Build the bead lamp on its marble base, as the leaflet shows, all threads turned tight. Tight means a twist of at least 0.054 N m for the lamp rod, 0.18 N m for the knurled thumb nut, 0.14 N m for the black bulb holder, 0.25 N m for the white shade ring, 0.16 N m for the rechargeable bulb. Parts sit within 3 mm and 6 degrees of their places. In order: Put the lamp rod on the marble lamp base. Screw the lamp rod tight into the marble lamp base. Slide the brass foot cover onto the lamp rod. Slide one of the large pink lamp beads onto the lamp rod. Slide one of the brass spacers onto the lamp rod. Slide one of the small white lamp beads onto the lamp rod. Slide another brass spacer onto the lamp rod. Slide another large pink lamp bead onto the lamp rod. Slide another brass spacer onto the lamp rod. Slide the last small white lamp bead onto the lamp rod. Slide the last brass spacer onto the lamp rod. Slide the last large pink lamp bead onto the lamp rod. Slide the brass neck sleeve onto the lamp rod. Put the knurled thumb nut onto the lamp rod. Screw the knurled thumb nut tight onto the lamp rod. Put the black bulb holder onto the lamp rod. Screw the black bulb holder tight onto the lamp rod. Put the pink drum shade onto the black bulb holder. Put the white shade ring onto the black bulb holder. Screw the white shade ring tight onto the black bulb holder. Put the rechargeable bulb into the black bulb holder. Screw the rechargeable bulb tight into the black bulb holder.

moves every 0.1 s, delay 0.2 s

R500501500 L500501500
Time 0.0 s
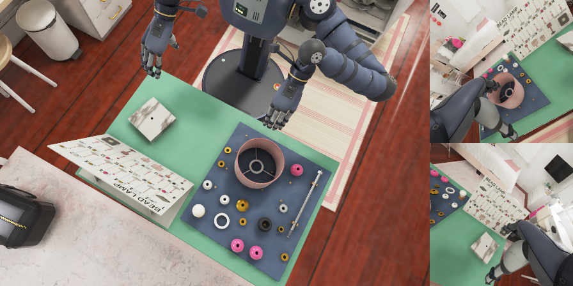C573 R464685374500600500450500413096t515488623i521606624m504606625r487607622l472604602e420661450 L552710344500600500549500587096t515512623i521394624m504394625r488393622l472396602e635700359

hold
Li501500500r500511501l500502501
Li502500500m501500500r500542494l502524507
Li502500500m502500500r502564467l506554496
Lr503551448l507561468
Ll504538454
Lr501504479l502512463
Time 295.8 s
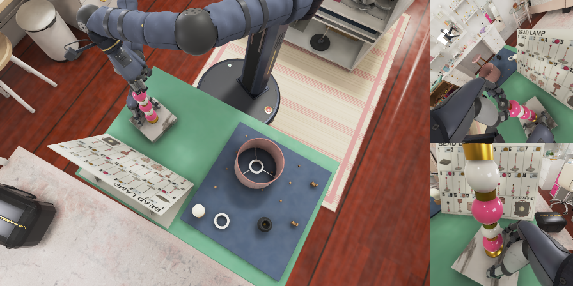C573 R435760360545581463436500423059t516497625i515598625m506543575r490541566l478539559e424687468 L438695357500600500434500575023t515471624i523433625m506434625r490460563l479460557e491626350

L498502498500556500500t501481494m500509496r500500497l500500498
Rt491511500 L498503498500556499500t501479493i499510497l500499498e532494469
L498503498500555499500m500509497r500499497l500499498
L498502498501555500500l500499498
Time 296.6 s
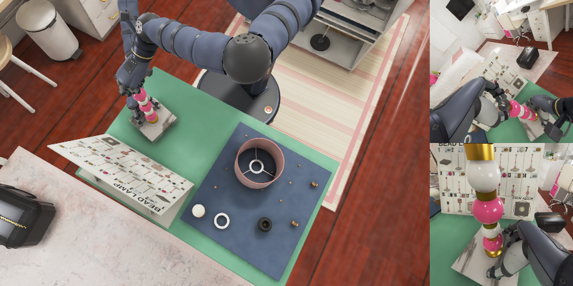C573 R435760360545581463436500423059t516496624i515597626m506543575r490541566l478539559e424687469 L438695357501600500581500559022t515471624i524434625m506435625r490459557l478459552e516618328

L498503499501541500500
L498503499501535500500
L498502499501532500500
L498502499500531500500
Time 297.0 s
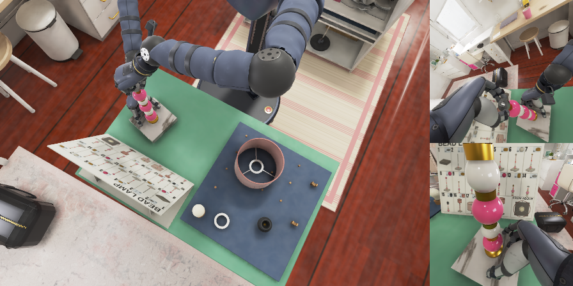C573 R435760360545581463436500423059t516496625i515597625m506543575r490541566l478539559e424687468 L438695357500600500600500499022t515471624i524434625m506435625r490458556l478458551e528619321

L498502499500532500500e504533491
L498502499500534500500e502547491
L498503499501535500500
L498503499501540500500
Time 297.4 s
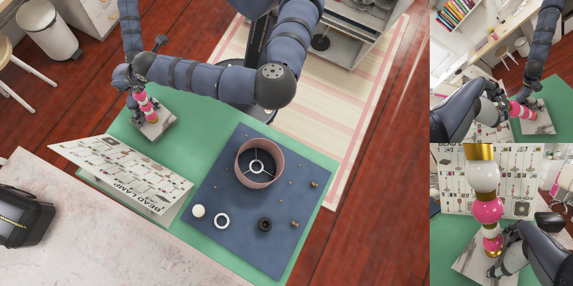C573 R435760360545581463436500423059t516496625i515597625m506543575r490541566l478539559e424687468 L438695357500600499589499454022t515472624i524435625m506435625r490458556l478458551e531627318

L498502500500546500500
Rt491512500 L498503499500551500500
L499503499500555499500e455508524
L499503500500557499500
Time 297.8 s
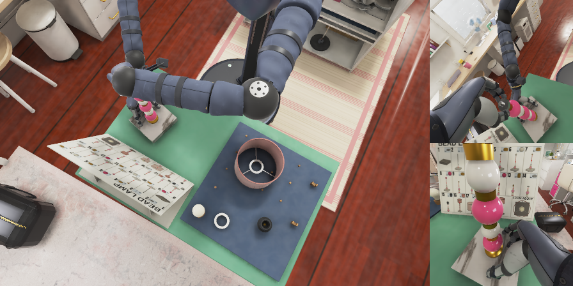C573 R435760360545581463436500423059t516496625i515597625m506543575r490541566l478539559e424687468 L438695357499600500537500407022t515471624i524434625m506435625r490458556l478458551e521644321

L498502500499557499500
L499502499499557499500e454494540
Rt491513501 L499503499499557499500
Ri498498500 L499502499499556499500e465490540
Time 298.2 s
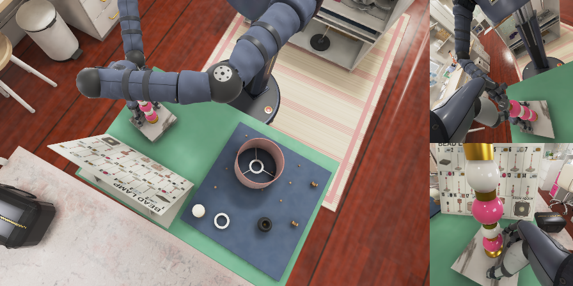C573 R435760360545581463436500423059t516496624i515597625m506543575r490541566l478539559e424688469 L438695357499600500466500406022t515472624i524435625m506435625r490458556l478458551e506646331

L499502499498554499500e473478536
Rt491514501 L499502499498546499500e481474528
L500502498498526499500
L499502498499509499500
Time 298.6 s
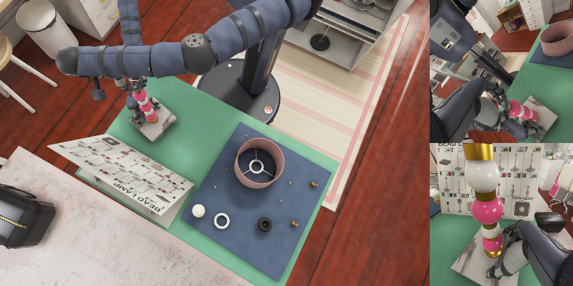C573 R435760360545581463436500423059t516496624i515597625m506543575r490541566l478539559e424687468 L438695357499600501409500459022t516472624i524435625m506436625r490458556l478458551e491641347

L499502497
Rt491513500
Lt499486497i498506499m500506498
Rt491512500 Lt500497500i500501500m500501500
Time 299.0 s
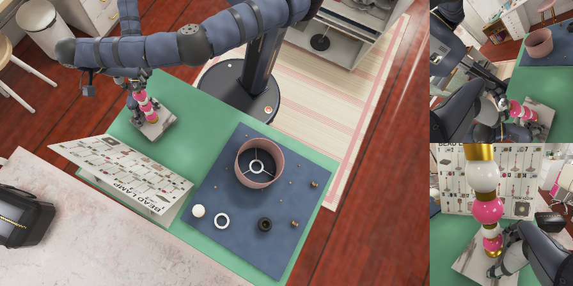C573 R435760360545581463436500423059t516497625i515597625m506543575r490541566l478539559e424687468 L438696357500600501404500473022t516472624i524435625m506436625r490458556l478458551e488638351

L499502498499499500500t500501500i500499500m500499500
Lt500502500i500498500m500498500
L499503497499492500500t500503500i500497500m500496500
Rt491513501 L499503497500472500500i500497500e508499488
L499503497500453500500t500501500i500499500
